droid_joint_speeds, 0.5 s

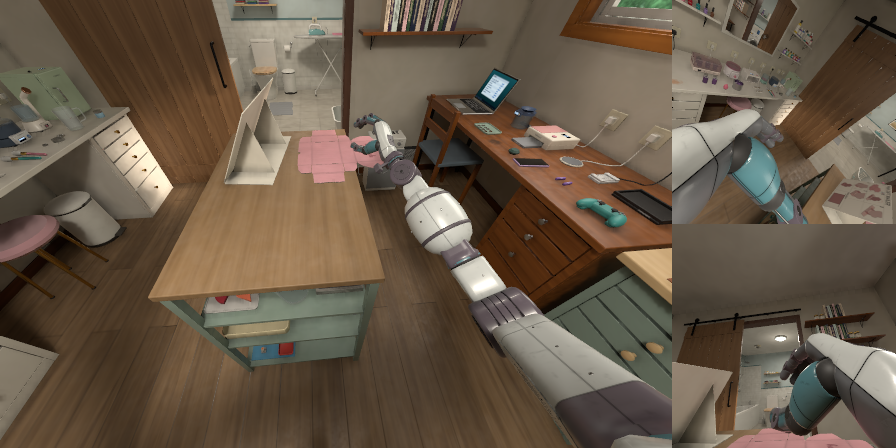R joints 64 24 -23 80 80 -3 -14, 1001 -168 162, 74 60 -30, 54 -26 80, 51, tips 22 23 153, 30 93 154, 6 96 154. L joints 26 52 62 125 67 -93 85, 505 620 400, 73 -51 -44, -50 -85 16, 119, tips 21 13 152, 30 -130 154, 6 -130 154. Torso joints 429. Base. Head -6 46. Camera 219 -9 523, 69 -7 -72, -10 -99 0

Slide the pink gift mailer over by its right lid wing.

[-0.01, 0.25, -0.35, -0.08, -0.23, 0.52, 0.19, 0.59, 0.000, 0.010, 0.000, 0.000, -0.002, 0.000, 0.000, -0.003, 0.000, 0.00, 0.00, 0.00, 0.01, 0.00, 0.00, 0.00, 0.00, 0.000, 0.000, 0.000, 0.000, 0.000, 0.000, 0.000, 0.000, 0.000, 0.001, 0.000, 0.000, 0.000, 0.00, 0.00]
